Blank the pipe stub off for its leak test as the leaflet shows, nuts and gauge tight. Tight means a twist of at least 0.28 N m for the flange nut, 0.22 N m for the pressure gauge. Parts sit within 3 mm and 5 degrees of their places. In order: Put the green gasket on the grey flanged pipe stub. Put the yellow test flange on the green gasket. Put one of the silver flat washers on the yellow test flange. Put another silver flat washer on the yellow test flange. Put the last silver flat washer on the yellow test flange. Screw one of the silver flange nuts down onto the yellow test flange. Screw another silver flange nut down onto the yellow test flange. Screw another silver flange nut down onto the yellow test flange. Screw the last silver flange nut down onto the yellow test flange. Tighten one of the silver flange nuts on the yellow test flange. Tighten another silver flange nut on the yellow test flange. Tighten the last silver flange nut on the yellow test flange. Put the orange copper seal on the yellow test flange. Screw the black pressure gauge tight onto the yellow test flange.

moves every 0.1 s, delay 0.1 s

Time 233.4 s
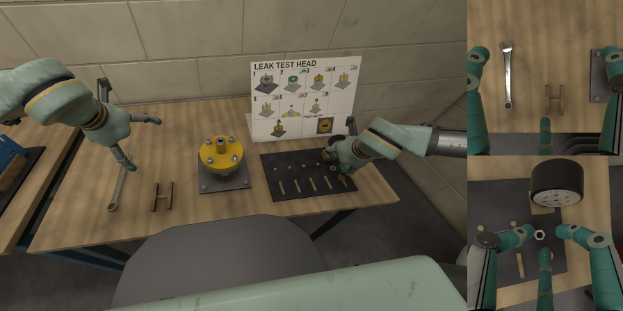C552 R588623343516589543590505456032t500476647i521512647m479512647e634549281 L428590334493588547580477556142t500582647i571459647m429459647e369533276 E492552

R501508501486500505500t500501500i499500500m501500500
R500509501484500506500m500500501
R501511501483500507500i502501501m498501501
R500511501482500507500
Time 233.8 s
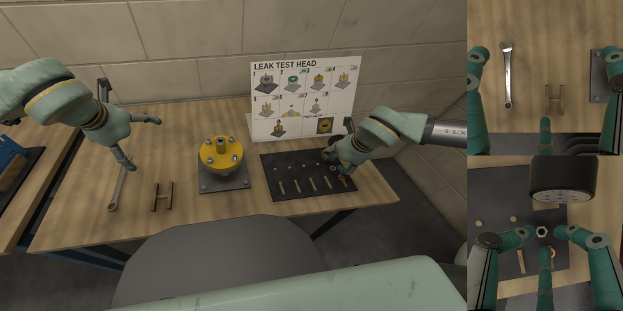C552 R588627343511595528589503455028t500478646i519511646m481511647e633548283 L428589334493588547580477556142t500582647i571459647m429459647e369533276 E492552

R501511501483500507500
R500510501484499507500e489496519
R500511500487500505500
R500512500490500504500
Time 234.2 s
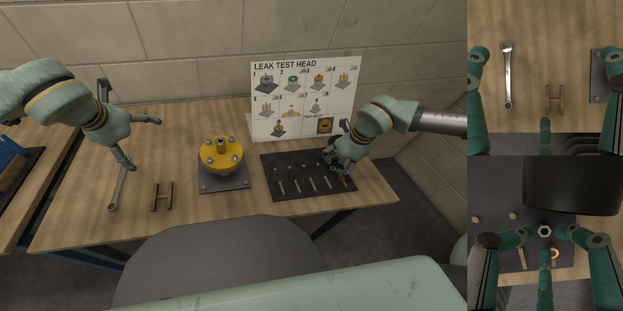C552 R588632343501600505589501455029t500477647i519511647m480512647e629547290 L428590334493588547580477556142t500582647i571459647m429459647e369533276 E492552

R500512499
R500511499
hold
R499502498
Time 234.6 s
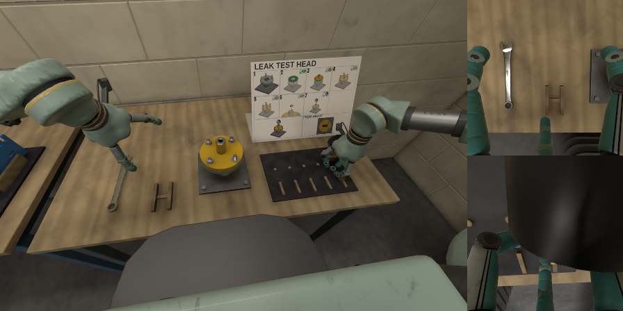C552 R588636343500600500589500455029t500477647i519511647m480512647e628548292 L428590334493588547580477556142t500582647i571459647m429459647e369533276 E492552

hold
hold
hold
Rt500505500i496497500m504497500
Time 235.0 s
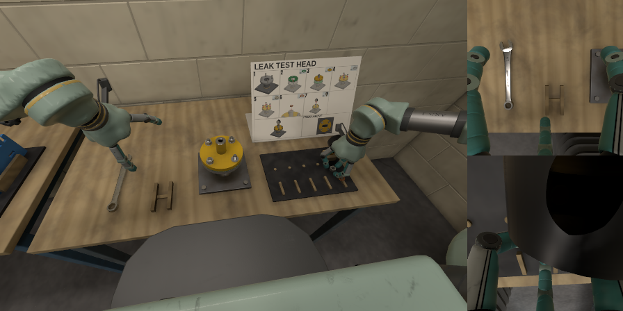C552 R588636343500600500589500455029t500477647i520512647m481512647e628548292 L428590334493588547580477556142t500582647i571459647m429459647e369533276 E492552

hold
Rt500505500i496497500m504497500
Rt500505500i495497500m505497500
Rt500505500i495498500
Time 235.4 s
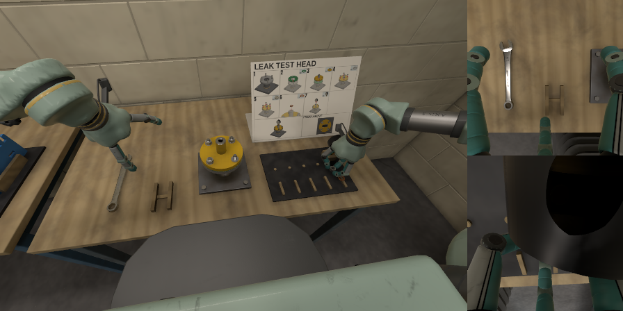C552 R588636343500600500589500455019t500483647i516509647m485509647e628548292 L428590334493588547580477556142t500582647i571459647m429459647e369533276 E492552

Rt500505500i495497500m505498500
Rt500502499i496498498m504498498
R500500499t500506496i491495495m509495495
Rt500510494i486492491m513492491
